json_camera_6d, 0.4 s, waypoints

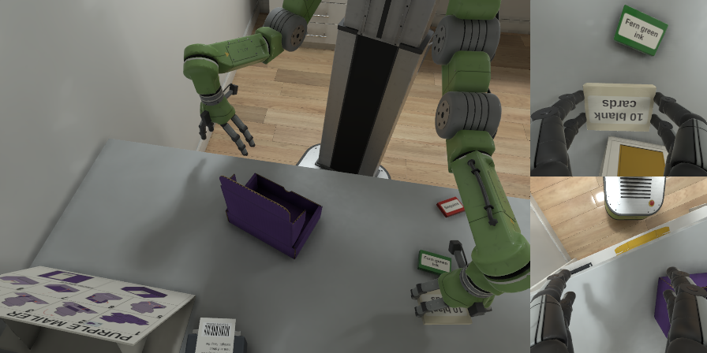R -111 -107 992, 15 62 77, 83 34 -44, 126, tips 19 -75 146, 18 76 146, -18 76 146, -18 -75 146. L 386 275 741, 4 57 82, 100 -2 -3, 94, tips 18 55 147, 18 -54 148, -18 -54 147, -18 55 148. Base. Camera 1643, -3 -57 -82
{"right": {"position": [-0.111, -0.107, 0.992], "rotation": [0.537, -0.705, 0.463, 0.830, 0.342, -0.441], "gripper": 0.126, "thumb": [0.019, -0.075, 0.146], "index": [0.018, 0.076, 0.146], "middle": [-0.018, 0.076, 0.146], "ring": [-0.018, -0.075, 0.146]}, "left": {"position": [0.386, 0.275, 0.741], "rotation": [-0.001, -0.822, 0.570, 0.999, -0.021, -0.029], "gripper": 0.094, "thumb": [0.018, 0.055, 0.147], "index": [0.018, -0.054, 0.148], "middle": [-0.018, -0.054, 0.147], "ring": [-0.018, 0.055, 0.148]}, "base": [0.000, 0.000, 0.000]}

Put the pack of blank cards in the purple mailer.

{"right": {"position": [-0.110, -0.108, 0.992], "rotation": [0.537, -0.705, 0.464, 0.830, 0.342, -0.441], "gripper": 0.126, "thumb": [0.019, -0.075, 0.146], "index": [0.018, 0.075, 0.146], "middle": [-0.018, 0.076, 0.146], "ring": [-0.018, -0.075, 0.146]}, "left": {"position": [0.338, 0.211, 0.735], "rotation": [0.152, -0.817, 0.556, 0.988, 0.105, -0.116], "gripper": 0.079, "thumb": [0.018, 0.043, 0.148], "index": [0.018, -0.036, 0.148], "middle": [-0.018, -0.036, 0.148], "ring": [-0.018, 0.036, 0.148]}, "base": [0.000, 0.000, 0.000]}
